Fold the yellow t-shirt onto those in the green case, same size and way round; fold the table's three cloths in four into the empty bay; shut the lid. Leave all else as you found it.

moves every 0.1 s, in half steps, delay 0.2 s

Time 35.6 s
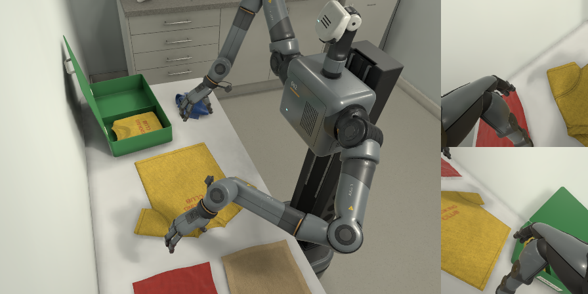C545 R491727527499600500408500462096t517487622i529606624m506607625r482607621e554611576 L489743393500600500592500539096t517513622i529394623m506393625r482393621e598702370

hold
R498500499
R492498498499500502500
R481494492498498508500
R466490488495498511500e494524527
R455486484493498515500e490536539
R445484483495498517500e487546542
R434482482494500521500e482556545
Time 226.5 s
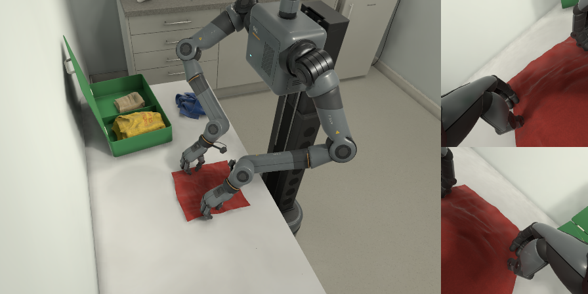C545 R489775490500600500407500462009t518538620i525564623m506563623r486563621e481681571 L510775440500600500592500538025t517475623i525432624m506434624r486434621e619702458

R500500500m500505502 Lt502482495i499510498m500505499
Rt499491501i501507501m500508501r500504500 Lt501491497i500505499m500502499r500499500
Rt499493501i501507501m500508501 Lt500505501i500497500m500497500r500496500
Rt499494501i501507501m500507501 Lt499516504i501491502m500493502r499493500
Rt500495500r500501500 Lt499517504i501491502m500493502
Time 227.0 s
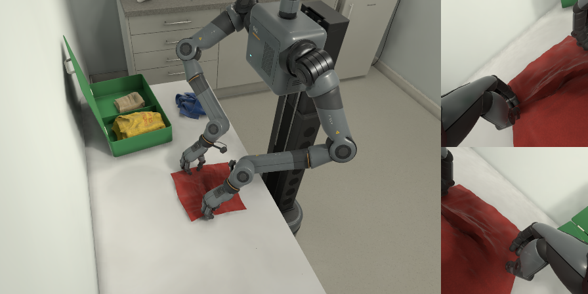C545 R489775490500600500407500462024t517527623i525567624m506568624r486567621e481680571 L511775440500600500592500538001t518458619i525441622m506438623r486438621e619702458

Rt500497500m500503501 Li501492502m500494501
Li501494501m500496501
Rt500501500m500501501 Lt499504501i500495501m500497501
Rt501504499i500499499m500501500r500498500 Li500495501
Rt501511498i499493498m500498499r500496500
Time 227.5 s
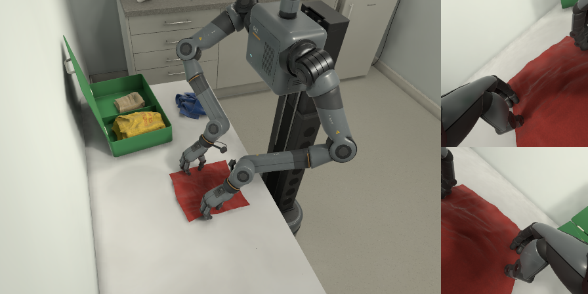C545 R489775490500600500407500462033t516522624i526571625m506571625r485569621e481680571 L511775440500600500592500538026t517474623i525431624m506431624r485431621e619702458

Rt501516497i499490498m500496499r500496500 Lt499503500r500499500
Rt501511498i499493499r500498500 Lt500507500i501493501m500495501r500496500
Rt500499500i500502500m500500501r500503500 Lt500508500
Rt499487502i501509501m500504501r499507500 Lm500494500
Rt499486503i501509502 Lt500502500i500495500
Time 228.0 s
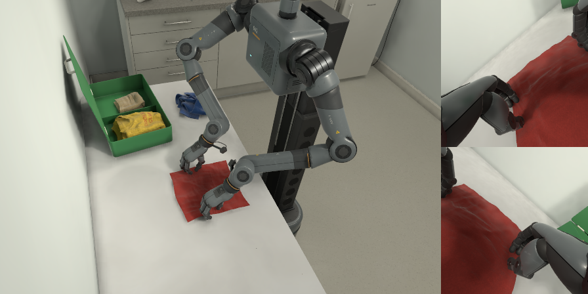C545 R489775491500600500407500462012t518536621i525562623m506568624r486565621e481681571 L510775440500600500592500538032t517477624i526429625m506429625r485429621e619702458

Rm500505501 Lt500498500m500498500
Rt500495501i500503501m500504501 Lt500497500i500497500m500501500
Rt500496500i500504500 Lt500493499i500504499r500504500
Rt500496500m500503501 Lt501486497i499510498m500504499
Rt500496500i500504500 Lt501482496i499513498m500505499
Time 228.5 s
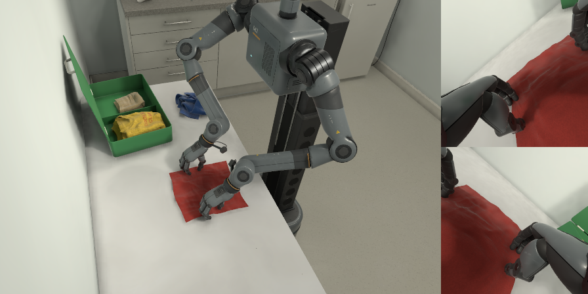C545 R489775491500600500407500462031t517524624i526570625m506572624r485572621e480680571 L511775440499600500592501538038t517480624i526425625m506425625r485427621e619702458

Rt500496500 Lt501486497m500505499r500502500
Rt500493500i500505500m500507501r500504500 Lt501495499i500504500m500502500r500501500
Rt500495500i500505500 Lt500508502i500495501m500498501r500497500
Rt500498500i500503500m500507500 Lt499518503i501489501m500494501r499493500
Rt500501500i500499500 L500502500t499518503i501488501m500494501r499493500
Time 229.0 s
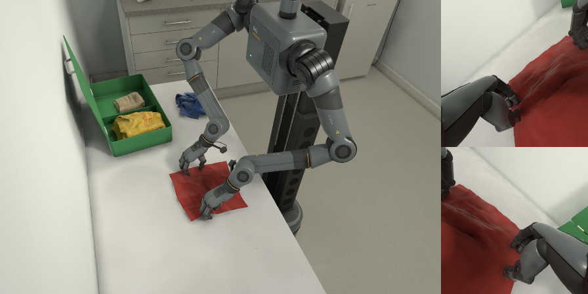C545 R489775491500600500407500462042t517517624i526576625m506574624r485574621e480680571 L511775440500600500592500538012t518462620i525437623m506431623r486432621e619702458

Li501490501m500494501
Rt500504500i500499500r500498500 Lt499507501i501493501m500495501
Rt501510499i500496500m500498500r500496500 Lt499507501i501494501
Rt501517497i499492499m500495500 Lt499508501m500497501
Rt501517496i499490498m500493499r500497500
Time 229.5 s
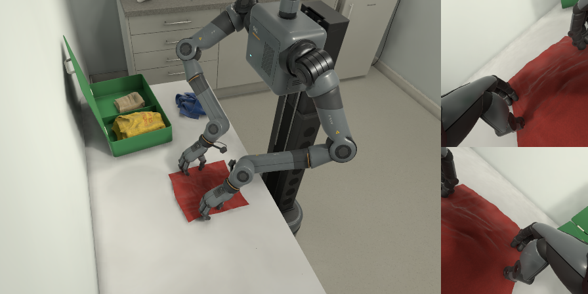C545 R489775490500600500407500462043t517519624i526577625m506579624r485575621e481680571 L510775440500600500592500538037t517478623i526424624m506424624r485424621e619702458

Rt500509498i500493499r500497500 Lt500506500
Rt500501500i500499500m500498500r500499500 Lt500509500i501494501m500495501r500497500
Rt499490502i501506501m500503501r500503500 Li501494500m500494500
Rt499482503i501510501m500506501r499508500 Lt500508500m500494500
Rt499482502i501510501m500507501r499508500 Lt500499500
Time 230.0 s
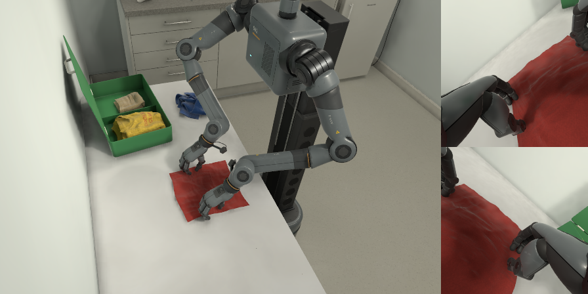C545 R489775491500600500407500462019t518534621i525568623m506572623r485571621e481681571 L510775440500600500592500538048t517486624i526421625m506422625r485423621e619702458

Ri501508501m500506501 Lt500492500i500503500m500502500r500504500
Rt500493501i501506501m500504501 Lt501485498i499508499m500505499
Rt500498500i500505500m500503501 Lt501480497i499512499m500507499
Li499510499m500506499r500503500
Lt500494499m500505500r500505500
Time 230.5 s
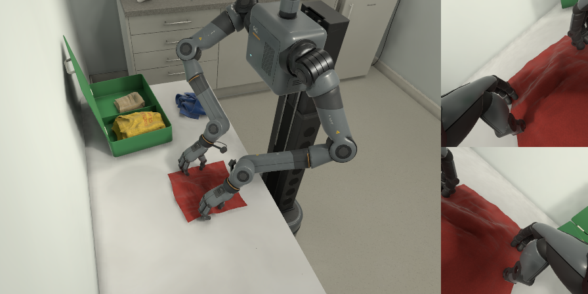C545 R489775490500600500407500462049t516514624i526579625m506579624r485579621e481680571 L511775440500600500592500538039t517479623i526423624m506423624r485425621e619702458

Ri500499500 Lt499514502i501494501m500497501r500497500
Ri500497500 Lt499517502i501489501m500494501r499493500
Li501488501m500493501
Lt500507501i501491501m500495501r500497500
Lt500505501i501493501
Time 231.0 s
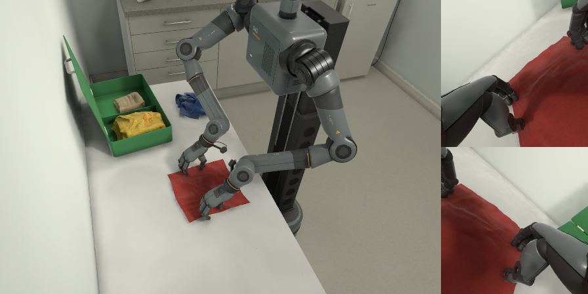C545 R489775490500600500407500462049t517515623i527580625m506579624r485579621e481680571 L511775440500600500592500538041t517482623i526424624m506423624r485422621e619702458

hold
Li500497500
hold
R500500500m500501501 L500500500i500498500
R500492500 L500494500i500500499
R502490501500500500500 L504490501500500500500t501500500i500502500
R509490505499500504500m500499499 L511490505499500504500t500499500i500503500m500501500
R515496507 L514496510t500498500i500503500
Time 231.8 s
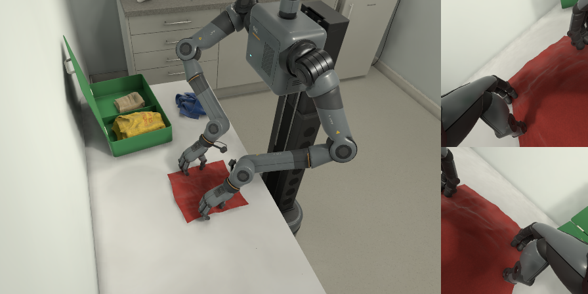C545 R489774491500600500407500462049t517515623i526579625m506580625r485579621e480680571 L511774440500600500592500538052t517487624i527417625m506420625r485421621e619702458

R519502506 L515500511
R513508504 L510508507
R504516501 L503516503
R498516499 L502516501
hold
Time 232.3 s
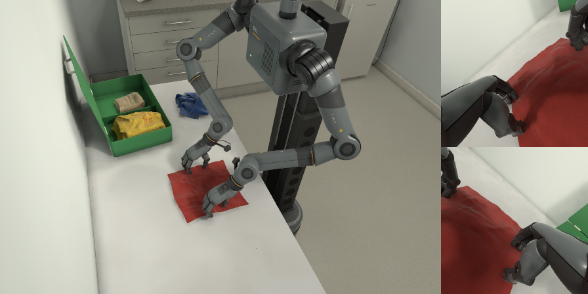C545 R492774492498600499407498462048t517515623i526579625m506579624r485579621e481681572 L514774442498600499592502538048t517486624i526421625m506420625r485421621e623701460

hold
Rr500499500 Lm500501500r500501500
Rt501501500i500499500r500495500 Lt500499500i500501500r500505500
R500506500499500502500t501509500i500495500m500498500 Lt501492499i500505500m500503499r501506500
Rt502516498i499492499m500496499r500496500 Lt501484498i499509499m500505499
Rt502519497i499490498m500495499r500498500 Lt502480497i499510499m500506499r500503500
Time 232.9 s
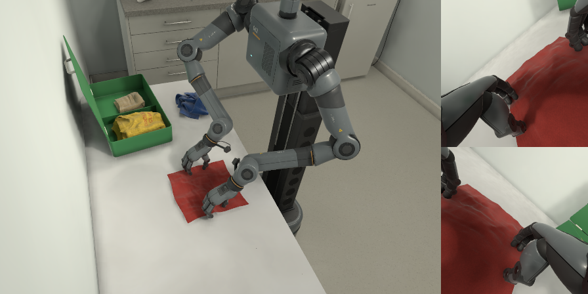C545 R492775492499600499407499462048t516515623i526579625m506579624r485578621e481682572 L514775443499600500592502538048t516485624i526421625m506421625r485422621e622701461

Rt502516497i499491498m500494499r500496500 L498508499t501483497i499509499m500507499r500504500
Rt501510498i499493499m500494500r500495500 Lt501488497i499507499m500507499r500505500
Rt500503500m500495500r500494500 Lt500497500m500505500r501506500
Rt499498501i500500501m500497501r500495500 Lt500503501i500502500r501506500
Rt499496502m500498501r500496500 Lt499505502i500500501
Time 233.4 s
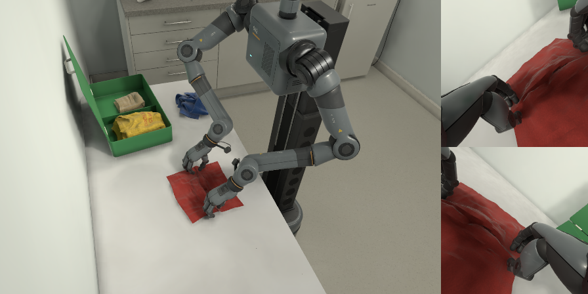C545 R492776491498600499408498462017t518535620i525566623m506572623r485571621e482682572 L513775443498600499592502538016t518464620i525434623m506430623r485430621e622702461

Rt499495502i500502501 Lt499505502i500499501m500501501r500503500
Rt499494502i500502501m500500501r500501500 Lt499505502i500498501m500499501r500499500
Rt499491502i500504501m500501501r500504500 Lt499508502i500495501m500497501r500495500
Rt499490502i500504501m500502501r500505500 L502506499t499511502i501494501m500496501r499493500
Rt500490501i500504500r500504500 Lt499511501
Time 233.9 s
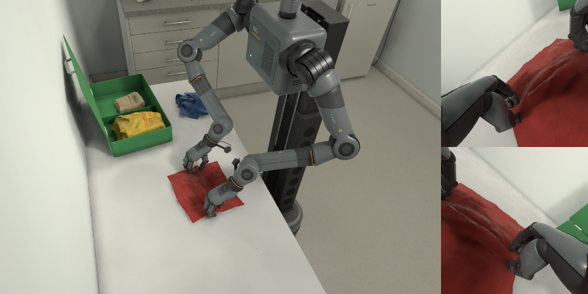C545 R492775491497600499408497462020t517532622i525567624m506570624r486567621e482682572 L513775443498600499592502538017t517467622i525435624m506433624r486435621e622702461

R499506502t500491501i500502500 Lt500511501i500496500m500497500
Rt500491501 Lt500510501i500497500r500499500
Lt500509501i500497500m500498500
Rt500499501i500497500m500498500r500498500 Lt500503501i500502500m500502500r500502500
Rt500504500i500498500r501494500 Lt500495500i500504500m500502500r500505500
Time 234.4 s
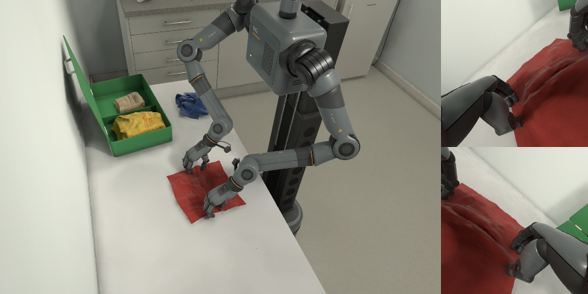C545 R492775491498600499408498462031t517524623i526571625m506571625r485571621e482682572 L513775442498600499592502538030t517475623i526428625m506428624r485429621e622702461

Rt501511498i500495499m500497499 Lt501487498i499507499m500503499
Rt501518496i499491498m500495499r500496500 Lt501482496i499509498m500504499r500503500
Rt501516496m500495499r500498500 Lt501484496i499508498m500505499r500503500
Rm500496499r500497500 Lt501493498r500503500
Rt500500501m500498500r500496500 Lt500501501i500501500r500504500
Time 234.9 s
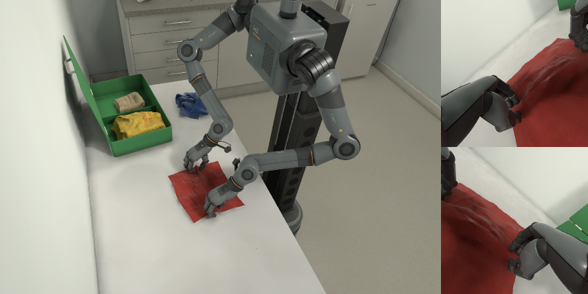C545 R492775492498600499408498462012t518537621i525563623m506566623r486565621e482682572 L514775443498600499592502538011t518462621i525436623m506433623r486434621e622702461

Rt499496502i500501501 Lt500505502i500499501m500501501
Rt499494502i500502501m500500501r500497500 Lt499506502m500500501r500502500
Rm500500501 L502504501500500500500i500499501r500502500
Rt500495502r500498500 Lt499504501
Ri500502501 Li500498501
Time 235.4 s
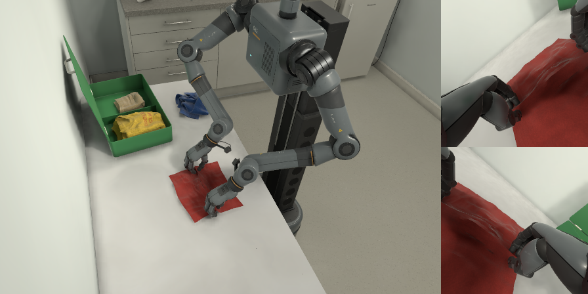C545 R492775492498600499408497462009t517537621i525561623m506563623r486561621e482682572 L514775442498600499592502538010t518463622i525438623m506436624r486438621e622702461

Rt500495502 Lt500504502r500501500
Rr500499500
hold
Lm500501501r500501500
hold
Rr500501500 Lr500499500
Rt499497502i500500501m500499501r500503500 Lt499502501i500501500m500502500r500498500
Rt500498500m500501500r500501500 Lt499500500m500501500r500501500
Rt500506499i500496499m500498500r500499500 Lt500493498i500504499m500503499
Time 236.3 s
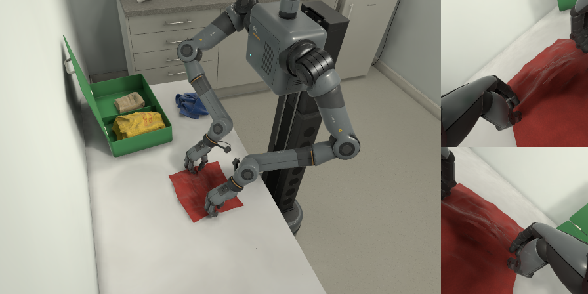C545 R492775492498600499408497462011t517536622i525563624m506563624r486559621e482682572 L514775443498600499592503538012t517465623i525437624m506437625r486440621e623702461

Rt501513496i499491497m500495499r500497500 Lt501487495i499508497m500504498
Rt501515495i499491497m500495498 Lt502485495i499508497m500504498r500501500
Rm500496499r500498500 Lt501490496m500503499
Ri499493498 L500504500
hold
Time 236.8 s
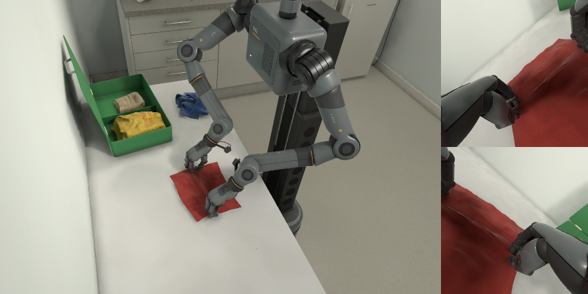C545 R493775492498600499408497462002t517541621i525559624m506560623r487557621e482682572 L514775443498600499592502538000t517458621i525441623m506440623r486442621e623702461

Rm500496499r500499500 Lr500501500
Rt502511496
Ri499493498
Rm500496499r500499500
hold
Lt501491497
Rt502512496
hold
Li500506499
Ri499492497m500495498r500499500
hold
Lt502490496m500504499r500501500
hold
R498500501e495492496 L501500498
R496492501 L501492498i500506498
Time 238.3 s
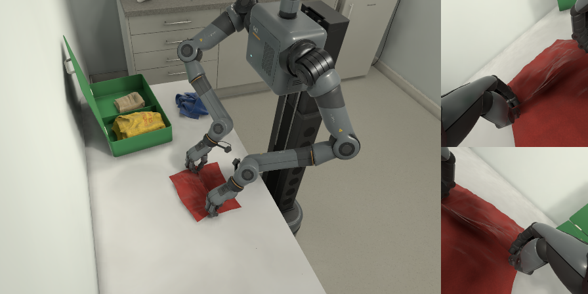C545 R493775492498600499408497462000t517542622i524557624m506559624r487554621e482682572 L514775443497600499592503538000t517458621i525442623m506440623r487443621e623702461

R494480498 L498480499
R496468499 L494468498
R494458498 L494460498
R492454498499500502500 L493456496499500502500e504486480
R487454496499500504500 L489454495499500504500
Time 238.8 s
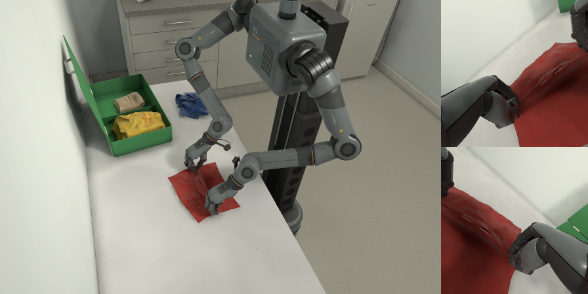C545 R492771491498600499407498462000t517542622i524557624m506559624r487554621e480680572 L513771442498600499592502538000t517458621i525441623m506441623r487444621e623701460

R485452493499500504500e485472502 L485452493497500503500
R481452492499500504500e485470500 L481452492497500503500
R480454492498500506500e487474502 L478454491498500506500
R476456490498500506500e489478503 L476456490498500506500
R474460490498500506500e489476503 L474458490498500506500
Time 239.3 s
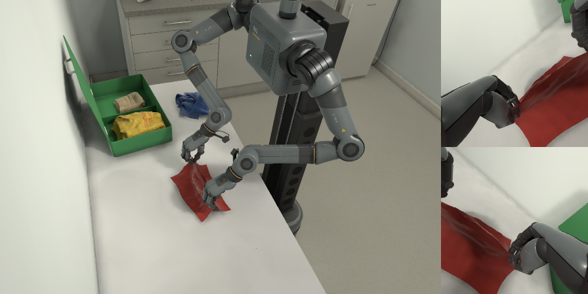C545 R488759490495600498408495462000t517542622i524557624m506559624r487554621e476673573 L510759441495600498592505538000t517458621i525441623m506441623r487444621e624698456

R472464487498500506500e491478501 L472464487498500506500
R472468487496500507500e492480500 L472468487496500507500
R468472488495500509500 L469472486495500509500
R466476488497500510500 L466476488497500510500
R463476484497500510500 L461476484497500510500
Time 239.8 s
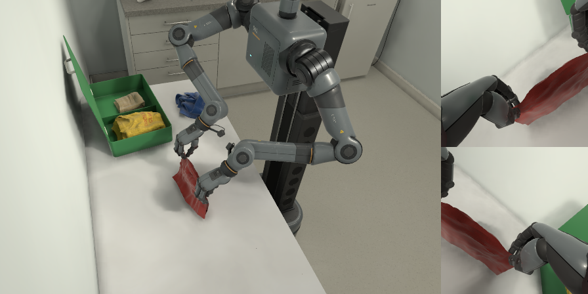C545 R481748487489599495408489462000t517542622i524558624m506559624r487554621e473667574 L503748438489599496592511538000t517458621i525441623m506441623r487444621e620698452

R459480483495500509500 L459480483495500509500
R459484483495500509500 L461482484495500509500
R463488484498500508500e497488495 L465488485498500508500
R472490489498500506500e498488493 L472490489498500508500
R480494492498500506500 L480494492
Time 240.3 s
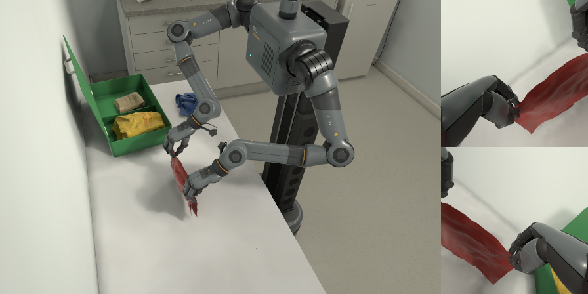C545 R471742483481598492409480463000t517542622i524558624m506559624r487554621e472664574 L492742434481598492590520538000t517458621i525441623m506441623r487444621e613701451

R489498496 L489498495
hold
R500500500 L500500500
hold
hold
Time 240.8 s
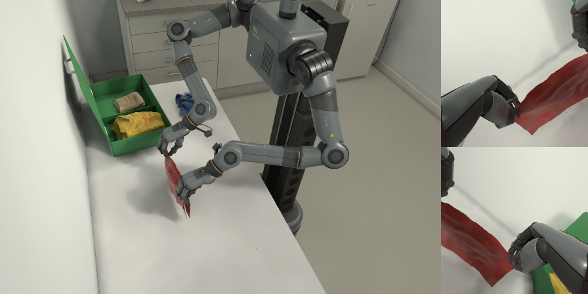C545 R466741481477597491410476463000t517542622i524558624m506559624r487554621e472663573 L487741431478597491590524537000t517458621i525441623m506441623r487444621e610702450

hold
hold
hold
hold
hold
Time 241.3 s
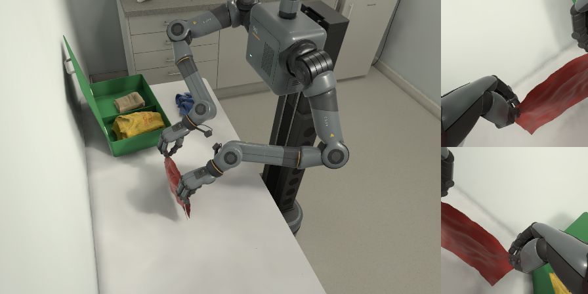C545 R466741481477597491410476463000t517542622i524558624m506559624r487554621e472663573 L487741431478597491590524537000t517458621i525441623m506441623r487444621e610702450

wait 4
R504506501 L504506501499500502500
R509512505498500501500 L507512504
R515520507 L515520507499500504500
R519524508499500504500 L520524508497500503500
R526530512498500506500 L526530512496500505500
R531530514498500506500 L529530513498500506500
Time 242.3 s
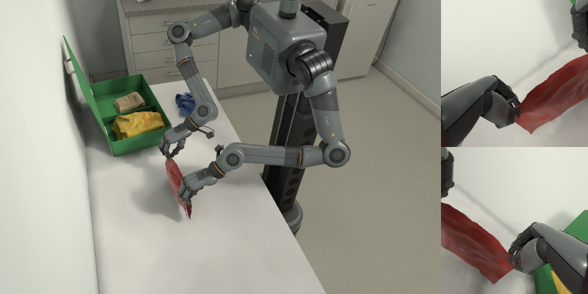C545 R468744481477597490410475463000t517542622i524558624m506559624r487554621e472665573 L490744432476597490589526537000t517458621i525441623m506441623r487444621e612703452

R535528515498500506500e509518492 L535528515498500506500
R537524516498500506500 L537524516498500506500
R539522516496500505500 L539522516498500506500
R541522517497500503500 L541522517499500504500
R541522517499500504500 L541522517499500504500
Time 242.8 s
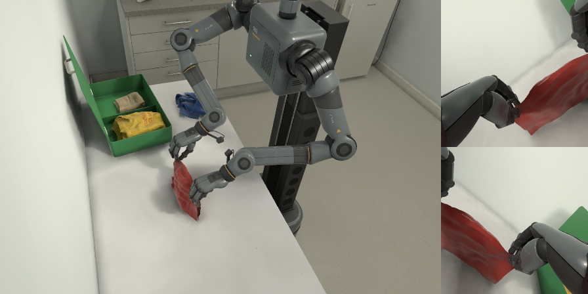C545 R477751485471595488412469464000t517542622i524558624m506559624r487554621e475671571 L498751436472595488588531537000t517458621i525441623m506441623r487444621e620704462

R539522516498500506500e513520491 L539522516496500505500
R539522516498500506500 L539522516496500505500
R539522516499500504500 L539522516499500504500
R541522517499500504500 L539522516499500504500
R539522516499500504500 L541522517498500506500
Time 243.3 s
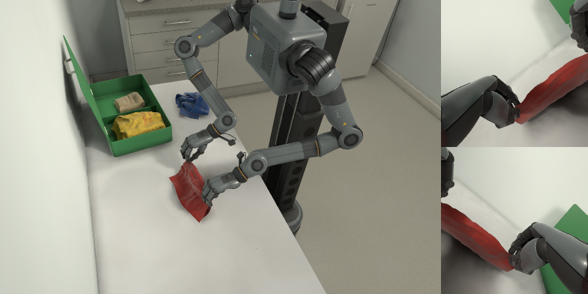C545 R487757489467594486414465464000t517542622i524558624m506559624r487554621e479677570 L509757440468594486586535536000t517458621i525441623m506441623r487444621e629702475

R538522518499500504500e519524491 L541522517
R538522518498500506500e519522491 L539522516499500504500
R537524516e521524492 L535524515498500506500
R537526516499500504500 L537526516
R537526516499500504500e528536504 L535526515499500504500
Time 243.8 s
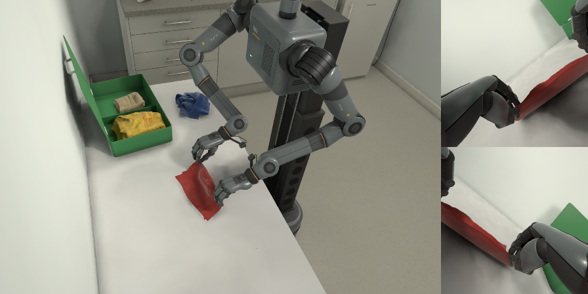C545 R498763494463592485415460465000t517542622i524558624m506559624r487554621e484684569 L519763445464592485585539535000t517458621i525441623m506441623r487444621e634699489

R533526514499500504500e533544516 L533528514499500504500
R530528511497500503500e535544521 L529528513497500503500
R524524510e533538523 L526524510
R519518508499500502500e526528518 L519518508499500502500
R513514506e519520512 L513514506
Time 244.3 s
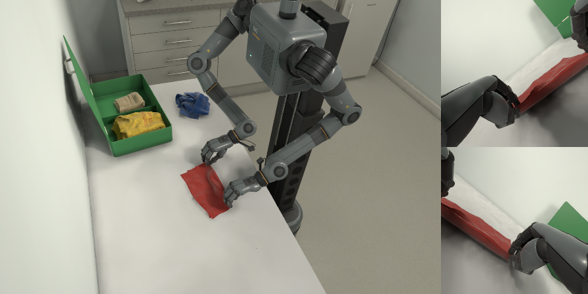C545 R506770497460590483416457466000t517542622i524558624m506559624r487554621e492694571 L528770448461590483583543535000t517458621i525441623m506441623r487444621e634698503

Re510510507 L508508502
hold
hold
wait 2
R502500501e505508510
R503500503501500498500t501507497i500494498m500496499r500501500 L502500501501500498500
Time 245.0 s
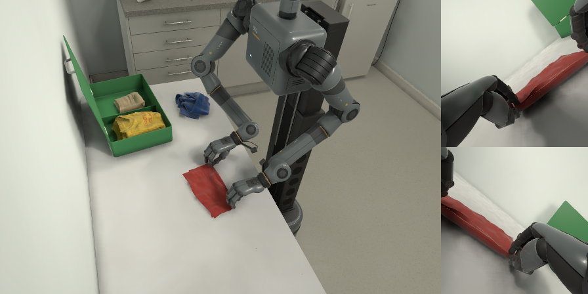C545 R509772498460590483417457466000t517542622i524558624m506559624r487554621e496698574 L530773449460590483583543535000t517458621i525441623m506441623r487444621e633697506

R503500503t500497500i500499500m500499500r500505500 L503498503
R504498501501500496500t500491502i500503501m500502501r499507500 L504498501501500496500t501495498i500504499m500502500r500499500
R504498501501500496500t500490502i500505501m500503500 L504498501501500496500t500504501i500499500m500498500r500495500
R504498501501500496500t500490502i501506501m500505501r500505500 L504498501501500496500t500512502i500495501m500496501r499493500
R504498501501500496500t500496500i500503500m500502500r500502500 L504498501501500496500
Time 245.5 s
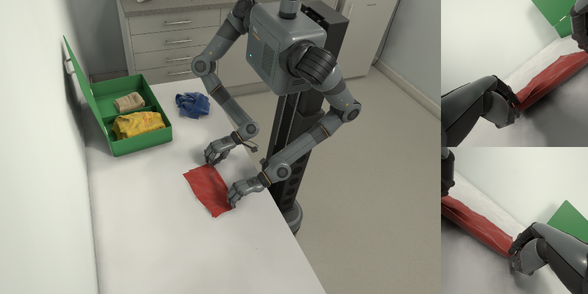C545 R510772499461591484416458465003t517539622i524558624m506559624r486559621e496699576 L531773450462591484584542535000t517458621i525441623m506441624r487444621e634697506

R504496501502500494500t500495500i500504500m500505500r500505500 L504496501501500496500t500511502i501494501m500495501r499494500
R504496501t500499500i500502500m500502500r500502500 L503496503504500495500t500505501i500497500m500497500r500497500
R504494501503500497500t500495500i500505500m500505500r500505500 L503496503t500505500i500496500m500495500r500496500
R504494501503500497500t500498500i500502500m500502500r500502500 L504494501501500496500t500502500i500498500m500498500r500498500
R504494501501500496500t500495500i500505500m500505500r500505500 L506494502501500496500t500505500i500496500m500496500r500496500
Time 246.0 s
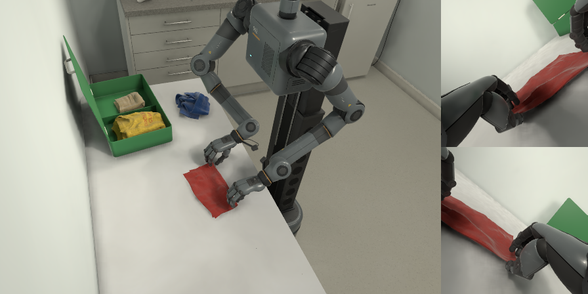C545 R511772499465592485414462465020t517529624i525565625m506565625r486565621e496699576 L532772450465593485585538536020t517471624i525435624m506435625r486434621e637695503

R504494501502500494500t500498500i500502500m500502500r500502500 L506494502502500494500t500503500
R502488501503498490500t500495500i500504500m500504500r500504500 L502488501505500491500t500504500i500496500m500496500r500496500
R501480502506494487500t500498500i500502500m500502500r500502500 L502480499506500487500m500498500r500498500
R501472502507494485500t500496500i500503500m500503500r500503500 L502472499507500485500t500503500i500497500m500497500r500497500
R501468498506494487500t500498500 L502468499506500487500e524474428
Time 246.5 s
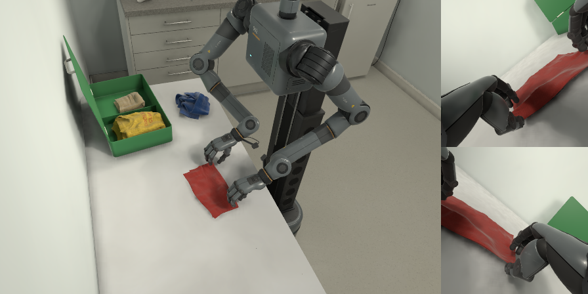C545 R512770500470595487413467464029t517524623i526570625m506570625r485570621e494698578 L533770451470595488587533536030t517476623i526430624m506430625r485430621e640693498

R500472500505496491500t500498500i500502500m500502500r500502500 L502472499504500489500t500502500i500498500m500498500r500498500
R500480500502498492500 L502482501502500492500
R500490500501498496500t500499500 L500490500
Re493494496
L500500500
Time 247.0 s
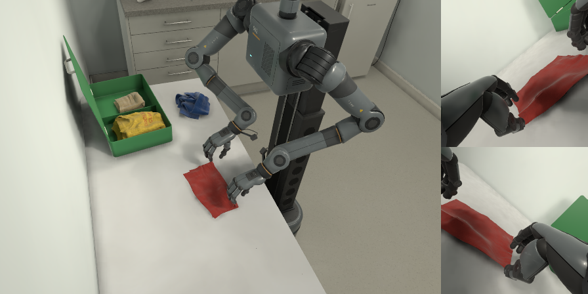C545 R512763500481598491412479458036t517521623i526573625m506573625r485574621e489694581 L534763450480598492590521538036t517479623i526427624m506427625r485426621e645688483

hold
Lt500501500m500499500
R496498499501496498500 L499496496501502498500
R490494497502490499500t500499500i500501500m500501500r500501500 L499492491t500501500i500499500r500499500
R483490495503482497500 L499486483501502496500
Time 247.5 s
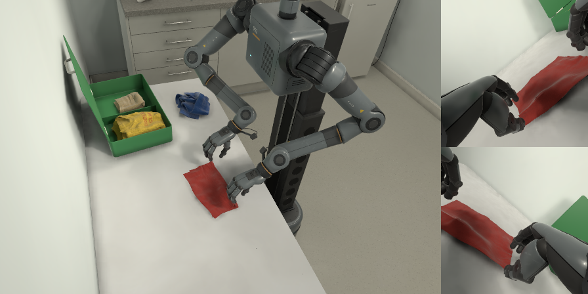C545 R512762500481598491412479458037t517520623i526573625m506574625r485574621e488693580 L534763450480598492590521538037t517480623i526426624m506426625r485426621e646688482

R478488491503476497500t500499500i500501500 L499482477501504496500t500501500i500499500m500499500r500498500
R474488488504470495500 L497478474502504494500i500499500r500499500
R472486487506468495500t500499500i500501500m500501500r500501500e462446509 L499476470502504494500t500502500i500499500m500499500r500499500
R472486487506466495500e462442507 L499476470502504494500m500499500
R471488487504466495500t500499500e465442510 L499478470502504494500i500499500m500499500r500499500
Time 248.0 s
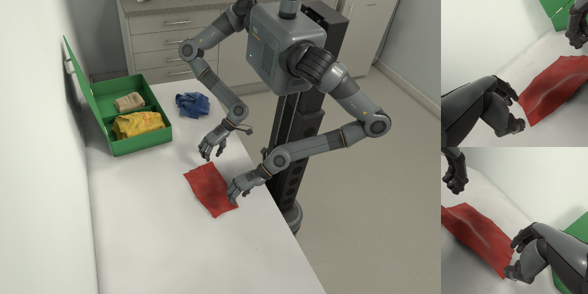C545 R508760498486599491420483442039t517519623i526574625m506574625r485575621e482685583 L534759446484598493592518535039t517481623i526425624m506425625r485425621e646684471

R472492487504466493500 L498478472502504494500
R472492487504466493500t500499500r500501500 L498480472502504494500t500501500i500499500m500499500r500499500
R475494486504466495500 L497482474502504494500
R475494486504464495500 L497484474502504494500t500501500i500499500r500499500
R477498487503464497500e485456495 L499486477502504494500
